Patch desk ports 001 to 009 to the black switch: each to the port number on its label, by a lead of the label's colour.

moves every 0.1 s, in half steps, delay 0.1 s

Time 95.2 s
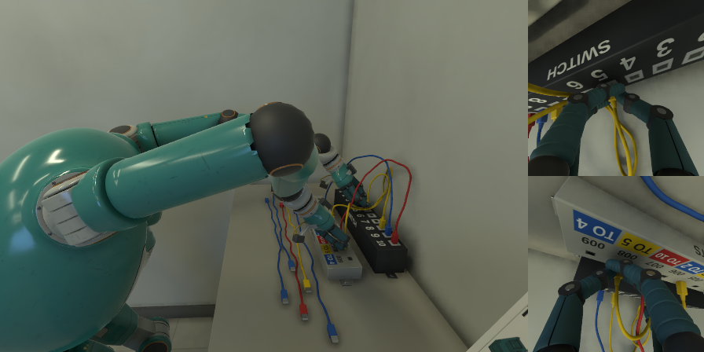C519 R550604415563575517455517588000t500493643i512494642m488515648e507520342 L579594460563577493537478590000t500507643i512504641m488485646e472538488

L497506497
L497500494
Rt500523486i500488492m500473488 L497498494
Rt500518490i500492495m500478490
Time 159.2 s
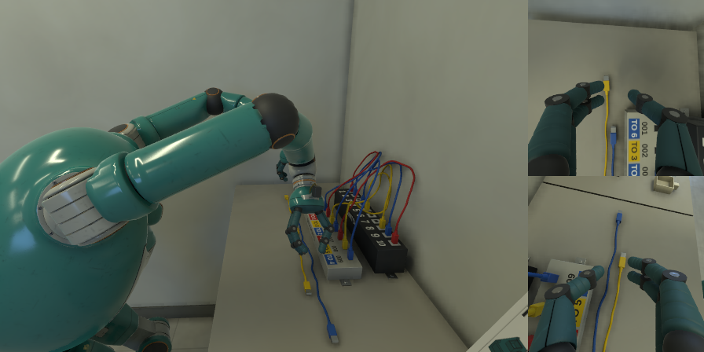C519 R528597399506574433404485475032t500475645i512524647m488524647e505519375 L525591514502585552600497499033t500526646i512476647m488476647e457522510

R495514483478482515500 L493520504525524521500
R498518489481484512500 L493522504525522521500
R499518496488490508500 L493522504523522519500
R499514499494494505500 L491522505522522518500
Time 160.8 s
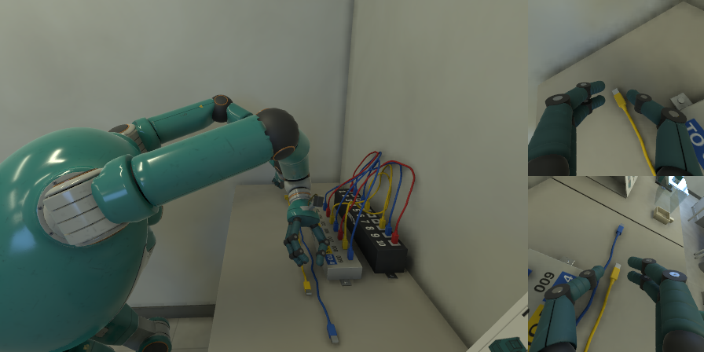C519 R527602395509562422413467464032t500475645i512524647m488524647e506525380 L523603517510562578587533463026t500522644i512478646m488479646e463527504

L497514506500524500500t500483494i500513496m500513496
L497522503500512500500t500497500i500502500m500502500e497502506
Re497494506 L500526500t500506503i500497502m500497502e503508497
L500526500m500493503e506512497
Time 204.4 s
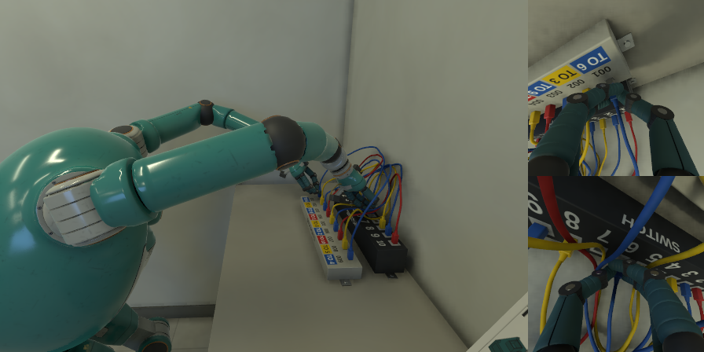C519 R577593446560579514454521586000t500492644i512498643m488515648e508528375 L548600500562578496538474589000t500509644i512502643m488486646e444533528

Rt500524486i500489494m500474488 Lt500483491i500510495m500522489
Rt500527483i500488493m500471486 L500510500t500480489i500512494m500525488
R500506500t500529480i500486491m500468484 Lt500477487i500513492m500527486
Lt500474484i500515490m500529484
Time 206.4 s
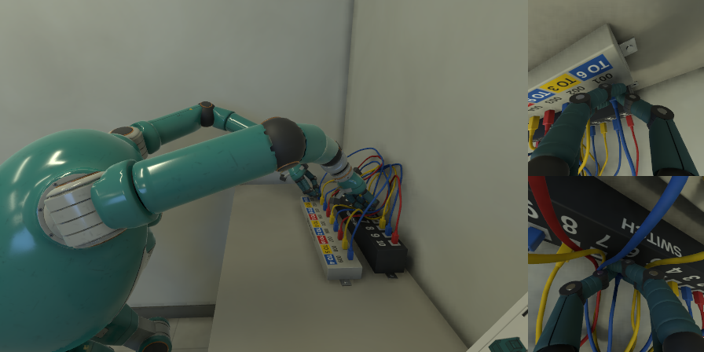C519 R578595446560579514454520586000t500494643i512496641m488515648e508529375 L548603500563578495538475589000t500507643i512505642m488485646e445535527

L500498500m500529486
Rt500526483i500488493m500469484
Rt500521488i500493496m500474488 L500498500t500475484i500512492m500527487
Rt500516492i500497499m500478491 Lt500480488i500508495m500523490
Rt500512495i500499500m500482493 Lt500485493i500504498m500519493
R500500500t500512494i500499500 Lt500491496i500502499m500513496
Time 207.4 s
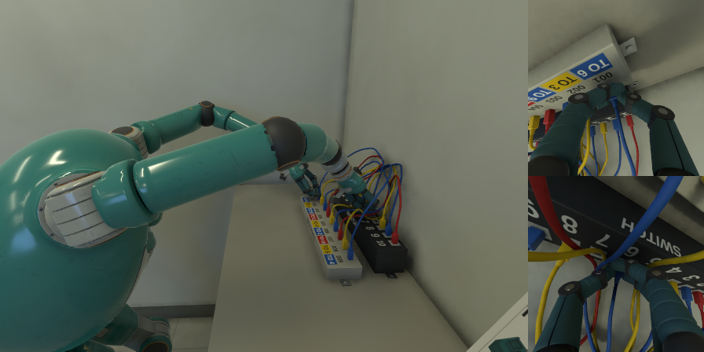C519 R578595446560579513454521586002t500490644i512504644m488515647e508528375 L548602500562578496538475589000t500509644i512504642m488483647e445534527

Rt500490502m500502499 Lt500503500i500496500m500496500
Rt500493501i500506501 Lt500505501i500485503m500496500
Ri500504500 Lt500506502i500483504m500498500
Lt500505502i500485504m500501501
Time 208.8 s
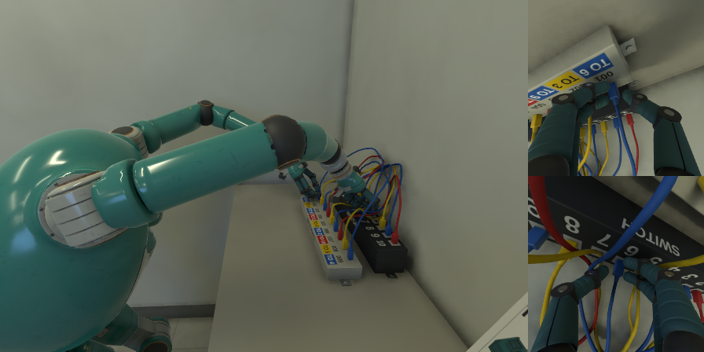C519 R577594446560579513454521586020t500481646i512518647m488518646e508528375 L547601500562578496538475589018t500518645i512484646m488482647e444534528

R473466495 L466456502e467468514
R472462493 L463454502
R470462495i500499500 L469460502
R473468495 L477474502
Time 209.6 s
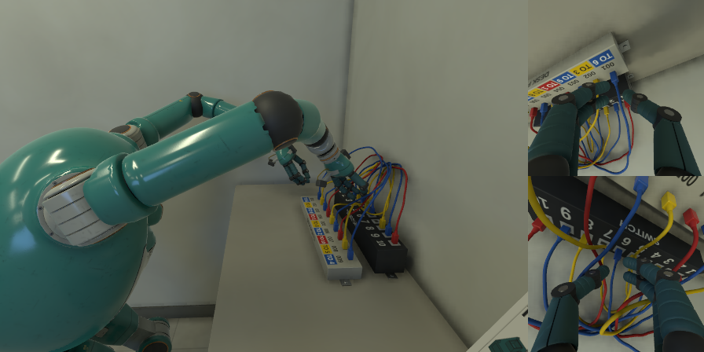C519 R567581444560579513454521586019t500482646i512517647m488518646e506517368 L537589500562578496538475589018t500518645i512483646m488483647e434526532

hold
hold
hold
R492490497 L492494494t500509501i500490501m500491500
R480476496 L478486485499500501500t500518501i500482501m500483500
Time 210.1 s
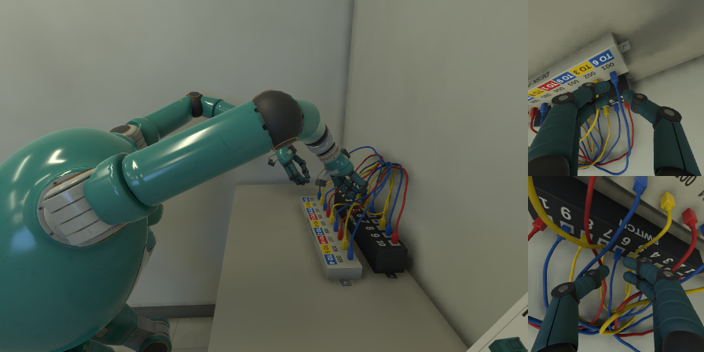C519 R567581444560579513454521586019t500482646i512517647m488518646e506517368 L537589501562578496538475589018t500518645i512483646m488483647e434526532

R463452493 L460472475497500500500t500524500i500475500m500476500
R449436490t500496500i500504500m500504501e480452478 L446462466497498500500t500521500i500478500m500479500
R442426488t500487500i500513500m500512501e474444475 L438458460496498501500
R440430482t500479500i500520500m500520500 L438462460
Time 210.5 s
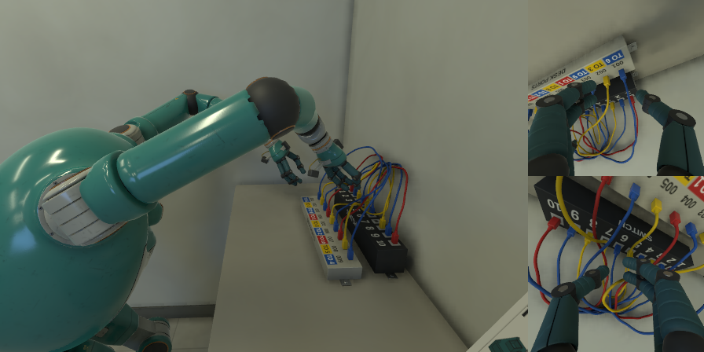C519 R560572443560579514454521586020t500481646i512518647m488518646e503510364 L530583495562578495537476590062t500540646i512461647m488461647e429523534

R437450474500502500500t500476500i500524500m500524500 L450476467
R436478461e489480453 L467492476499500501500
R434506450i500511499e499500443 L482504487
R436526440e499504441 L493508496499500501500
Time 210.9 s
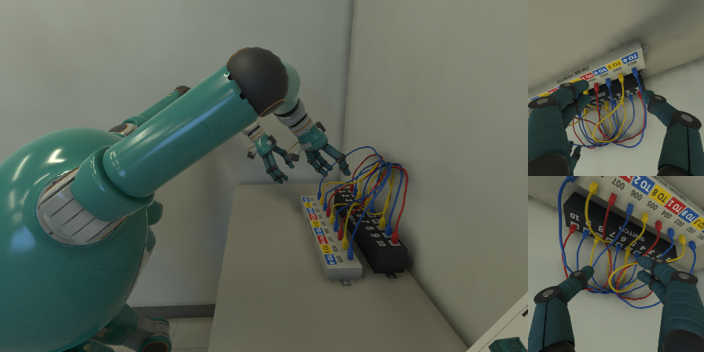C519 R546561437561578513454521586067t500457646i512541647m488541647e499502356 L519578488562578494537478590074t500546646i512455647m488455647e423521536

R434538435e496504440
R433540434499502501500e503518442 L500502500
R434542435
R440540438
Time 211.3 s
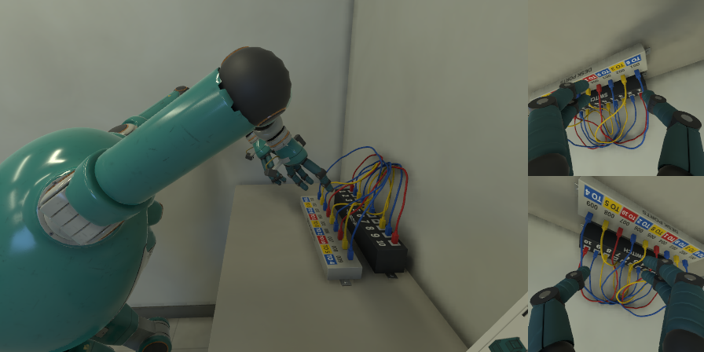C519 R532568423561578513455521587074t500454646i512546646m488545647e499504343 L518579488562579494537478590074t500546646i512454647m488455647e423521536

R452538452
R466536466
R481528482
R493518493
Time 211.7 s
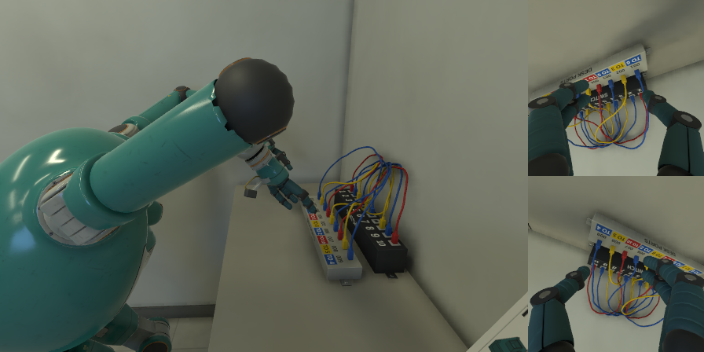C519 R521576412561578512455521587074t500454646i512546646m488545647e499507335 L518579487561579494537478590074t500546646i512454647m488455647e423521536

R499510499499500499500
hold
hold
hold
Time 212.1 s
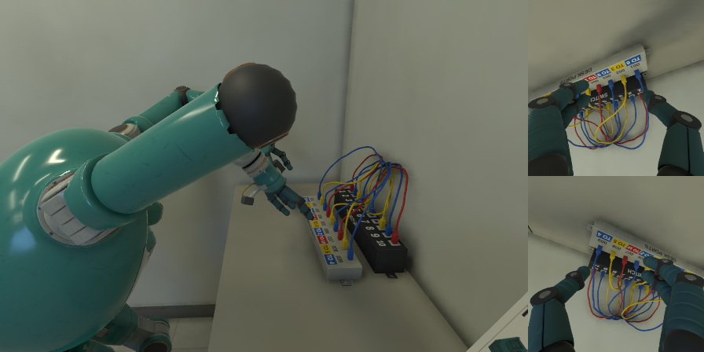C519 R520579411561578512455522587074t500454646i512546646m488545647e500508335 L518579488561579494537478590074t500546646i512454647m488455647e423521536

hold
hold
hold
hold
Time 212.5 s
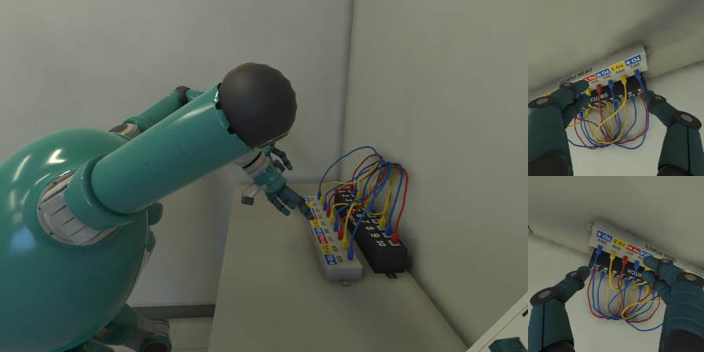C519 R520579411561578512455522587074t500454646i512546646m488545647e500508335 L518579488561579494537478590074t500546646i512454647m488455647e423521536

hold
hold
hold
hold
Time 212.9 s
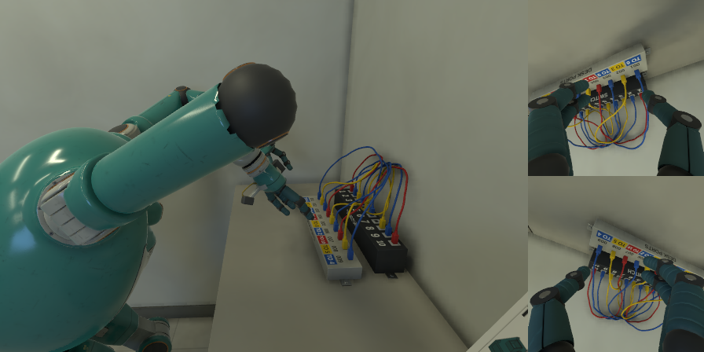C519 R520579411561578512455522587074t500454646i512546646m488545647e500508335 L518579488561579494537478590074t500546646i512454647m488455647e423521536

done
